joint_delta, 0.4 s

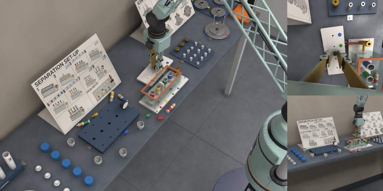R joints 5 46 106 0 28 -83, 784 -68 42, 0 0 -100, -98 20 0, 24. Torso joints 160. Camera 30 1064 1492, 37 -50 -78, -80 -60 1

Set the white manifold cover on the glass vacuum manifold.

R500500500500500500476
